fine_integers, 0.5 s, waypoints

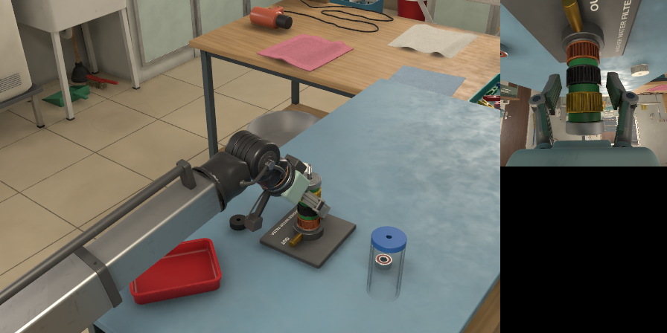R 1016 -108 87, 64 -7 -77, 11 99 0, 63. Base. Camera 219 -646 788, 64 55 -54, 63 -77 -4
101606,-10846,8746,1359,24411,-480,6276,0,0,0

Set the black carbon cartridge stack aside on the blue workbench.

101593,-10856,8714,1361,24405,-475,3573,2,80,-1
